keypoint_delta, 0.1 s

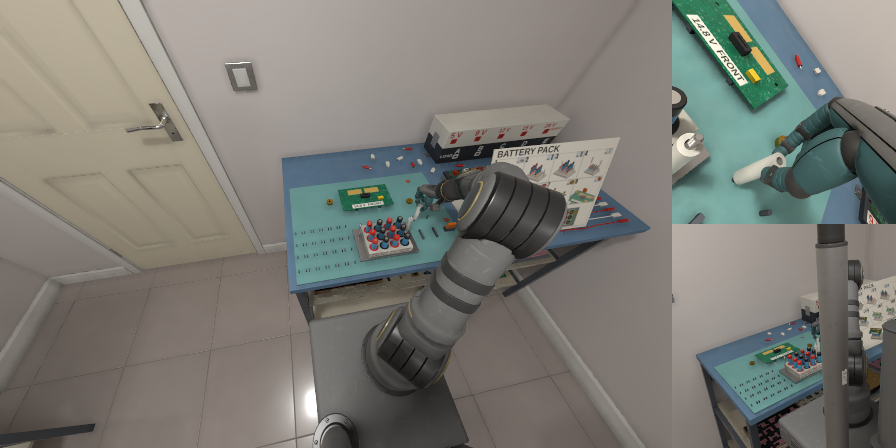R 285 568 507, 0 100 1, -35 -1 94, 2, tips 13 29 104, 13 50 105, 5 37 59. Base. Camera 652, 0 80 61, 100 0 0

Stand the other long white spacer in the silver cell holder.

R478454492500501504500501494t501513496i502489497m500500498 B500500500
